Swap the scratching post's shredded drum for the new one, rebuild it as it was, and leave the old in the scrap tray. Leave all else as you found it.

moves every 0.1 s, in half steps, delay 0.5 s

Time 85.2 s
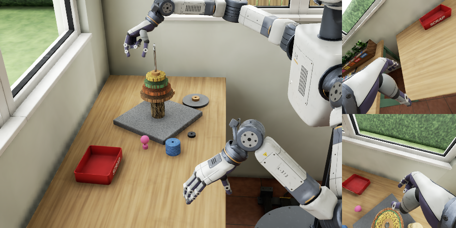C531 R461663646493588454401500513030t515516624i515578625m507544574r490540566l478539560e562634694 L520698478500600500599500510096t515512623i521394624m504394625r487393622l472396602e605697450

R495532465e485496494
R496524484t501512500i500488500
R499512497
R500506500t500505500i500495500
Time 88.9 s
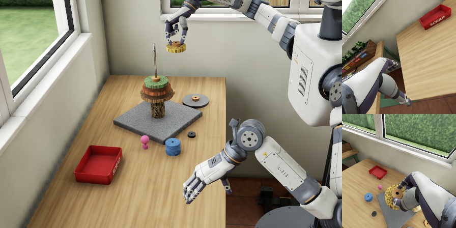C531 R501650639503588453400499492015t515526624i515568625m507545562r490543556l478542551e589637707 L520698479500600500599500510096t515512623i521394624m504394625r487393622l472396602e605697450

R545610492500480500500
R543610491500480500500
R545612492500480500500
R546610490500480500500
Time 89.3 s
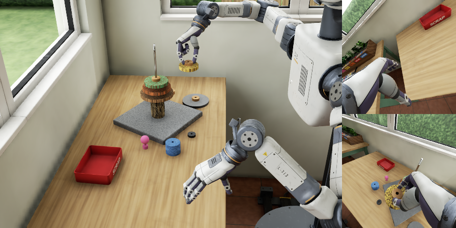C531 R512670637510588454402500480015t515526624i515568625m507545562r490543556l478542551e600642709 L520698479500600500599500510096t515512623i521394624m504394625r487393622l472396602e605697450

R543608491500480500500
R537612492500482500500
R528610496500486500500
R518598497
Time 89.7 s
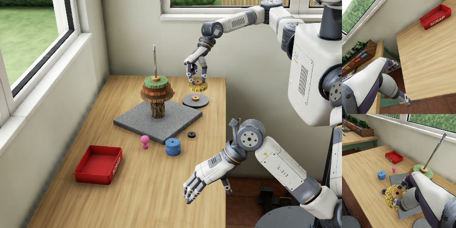C531 R522691635516588456406500466015t515526624i515568625m507545562r490543556l478542551e606643710 L520698479500600500599500510096t515512623i521394624m504394625r487393622l472396602e605697450

R508578498t501518495i503482495
R503554499t500506499i501494499
R502536501t500499500i500501500
R500518500t500497500i500503500
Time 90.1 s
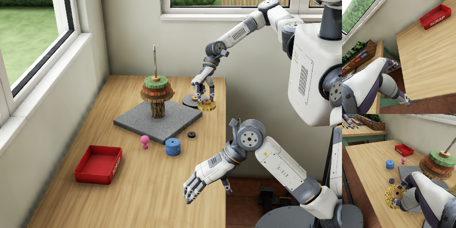C531 R530713634522588458411500454015t515526624i515568625m507545562r490543556l478542551e604643710 L520698479500600500599500510096t515512623i521394624m504394625r487393622l472396602e605697450

Rt501495500i500505500
Rt500490500i500509500m500499505r500500503l501498502
Rt500490500i500507500m500499506r500499504l500499503
Rt500494500i500504500m499500506r500498507l501498506
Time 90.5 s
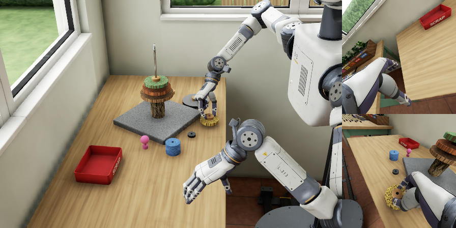C531 R533728633523588459413500451015t515526624i515568625m507545562r490543556l478542551e598645709 L520698479500600500599500510096t515512623i521394624m504394625r487393622l472396602e605697450

Rm499500506r500499504
R500490500t500501500i500499500m500500506r500500504l500500503
R499472502r500500502l500500502
R491446507500502500500m500500502r500500502l500500502
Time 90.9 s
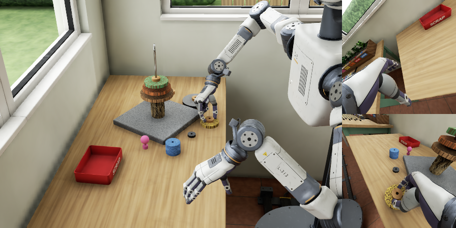C531 R533731633523588459413500452024t515521624i515574625m507545563r490542556l478541552e596646709 L520698479500600500599500510096t515512623i521394624m504394625r487393622l472396602e605697450

R478422517500508500500r500500502
R459410529500516500500r500500502
R440410541500524500500r500499501
R431416550500528500500
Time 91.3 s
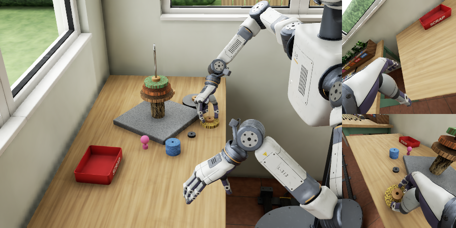C531 R533731633523588459413500451031t515515624i515578625m506544572r490541563l479540557e597646709 L520698479500600500599500510096t515512623i521394624m504394625r487393622l472396602e605697450

R426416554500528500500
R424416553500528500500
R424416550500526500500
R420418548500524500500
